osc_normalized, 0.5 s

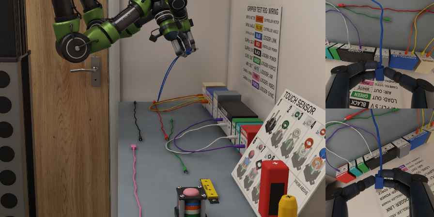R 539 -111 313, 55 20 -81, 15 93 34, 9, tips 0 -16 128, 12 10 130, -12 12 131. L 588 129 293, 30 -9 -95, 1 100 -9, 9, tips 0 15 128, 12 -11 130, -12 -13 131. Base. Camera 329 -1812 527, 7 97 -23, 100 -7 1

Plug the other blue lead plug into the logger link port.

[0.002, 0.010, 0.000, 0.000, 0.000, 0.000, 1.00, 0.000, 0.000, 0.000, 0.000, 0.000, 0.000, 0.000, 0.000, 0.000, 0.002, 0.010, -0.002, -0.003, 0.000, 0.000, 1.00, 0.000, 0.000, 0.000, 0.000, 0.000, 0.000, 0.000, 0.000, 0.000, -0.016, 0.614, 0.024]
